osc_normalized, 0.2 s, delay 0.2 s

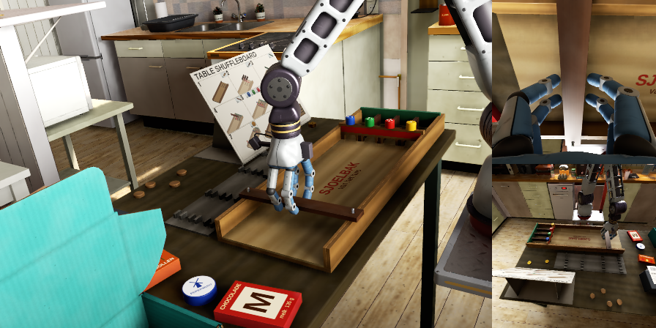R 694 190 66, -1 0 -100, 2 -100 0, 40, tips 18 -28 146, 18 28 147, -18 27 147, -18 -29 146. Base. Camera 227 961 543, 55 -74 -39, -82 -55 -12

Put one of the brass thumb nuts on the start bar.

[0.027, -0.063, 0.112, 0.000, 0.000, 0.000, 0.27, 0.000, 0.000, 0.000, 0.000, 0.000, 0.000, 0.000, 0.000, 0.000, 0.000, 0.000, 0.000, 0.000, 0.000, 0.000]
